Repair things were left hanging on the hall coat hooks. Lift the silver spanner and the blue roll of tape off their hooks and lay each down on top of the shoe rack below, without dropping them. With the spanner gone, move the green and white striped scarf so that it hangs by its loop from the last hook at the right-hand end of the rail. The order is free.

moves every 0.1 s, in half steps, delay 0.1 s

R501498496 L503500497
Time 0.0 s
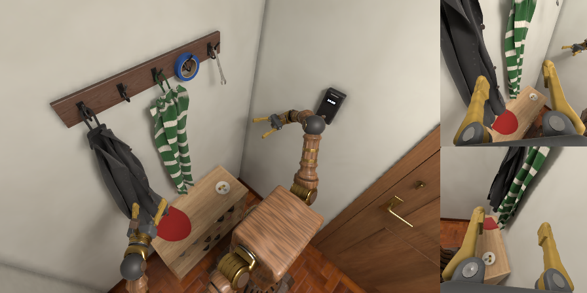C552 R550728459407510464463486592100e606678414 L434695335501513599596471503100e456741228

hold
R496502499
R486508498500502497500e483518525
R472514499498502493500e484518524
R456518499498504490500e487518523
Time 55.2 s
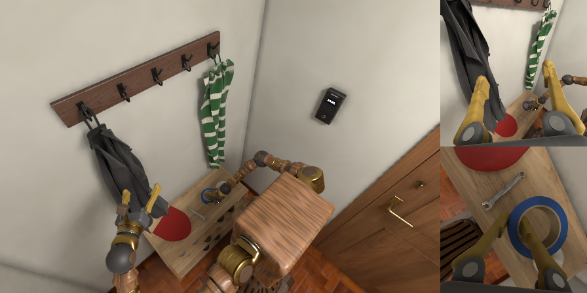C552 R481858407451587498497500600017e561757423 L434670335501513599596471503100e456717228

R511548494e480546490 L505548497e489528512
R511538494e483538495 L504536495e487520515
hold
hold
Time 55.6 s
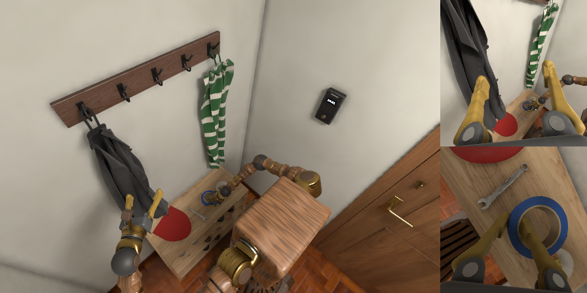C552 R481866407451587498497500600017e561764424 L434678335501513599596471503100e456725228

hold
hold
R509504492
R508520494 L504498498
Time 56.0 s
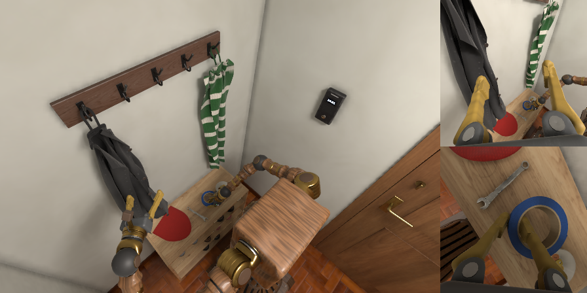C552 R481866407451587498497500600017e561764424 L434678335501513599596471503100e456725228

R508538494
R510554495
R511560494498498499500
R511550494
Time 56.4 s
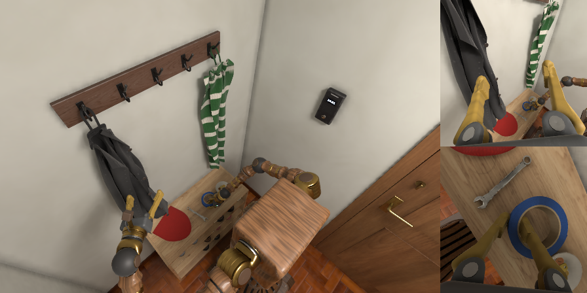C552 R481873407451587498497501600017e558769419 L434678335501513599596471503100e456725228

R509532492
R514514491
hold
hold
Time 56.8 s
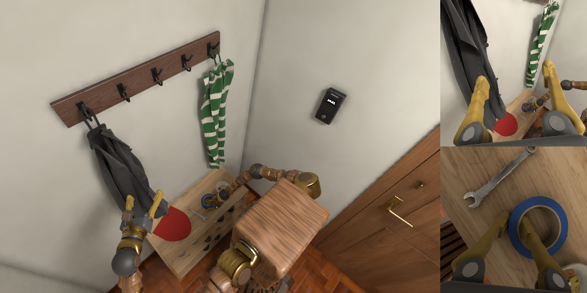C552 R479880408451587498497501600017e556772414 L434678335501513599596471503100e456725228

hold
hold
R520496483498500499525
hold
hold
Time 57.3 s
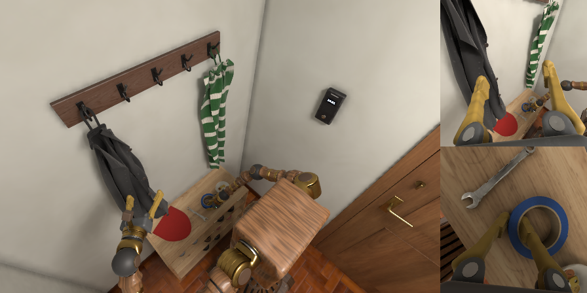C552 R479880409451587498497500600026e556772414 L434678335501513599596471503100e456725228

hold
hold
hold
R520488486
R522474484
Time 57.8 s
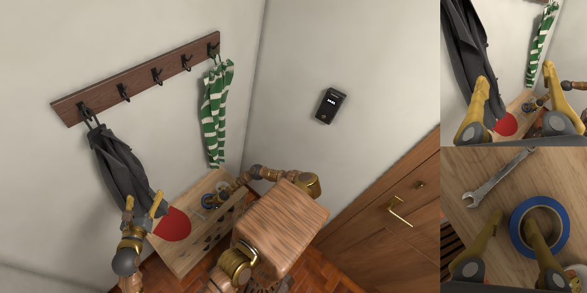C552 R480880408451587498497501600042e556772414 L434678335501513599596471503100e456725228

R522458484
R522444482
R523434480500500500500
R527426476
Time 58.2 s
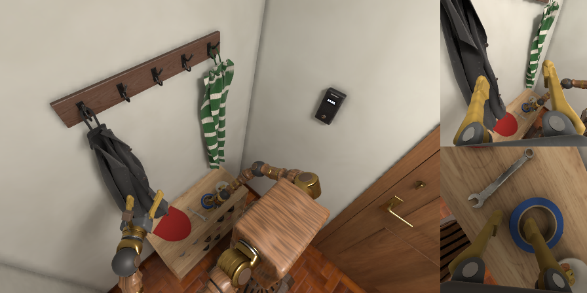C552 R481873407451587498497501600042e560768421 L434678335501513599596471503100e456725228

R529416473500500500500
R532406470
R532404467
R531412468
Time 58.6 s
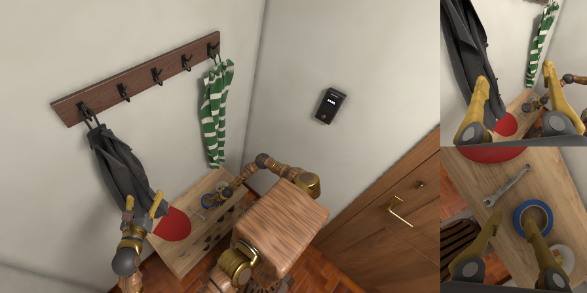C552 R484858404450587499497500600042e566760430 L434678335501513599596471503100e456725228

R527428473
R520446480500500500500
R515466486
hold
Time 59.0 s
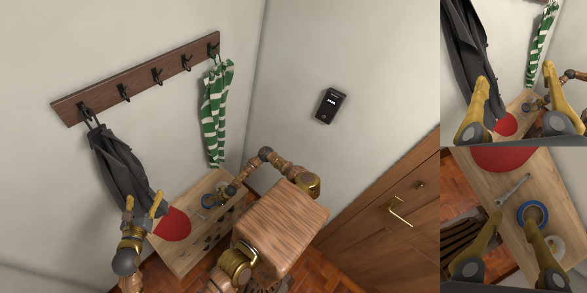C552 R488846400450587499498500600042e569755434 L434678335501513599596471503100e456725228

hold
hold
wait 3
R507500495
hold
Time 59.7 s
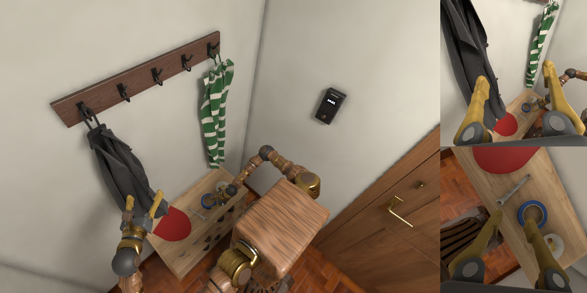C552 R488845399450587498498500600042e569754434 L434678335501513599596471503100e456725228

hold
hold
hold
hold
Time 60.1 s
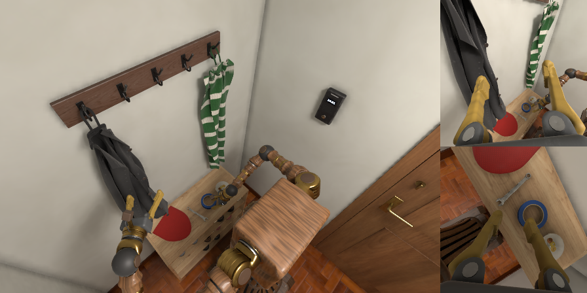C552 R489845399450587499498500600042e569754434 L434678335501513599596471503100e456725228

hold
hold
hold
hold
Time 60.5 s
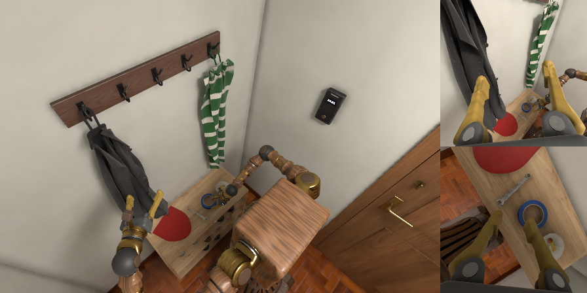C552 R489845399450587498498500600042e569754434 L434678335501513599596471503100e456725228

done
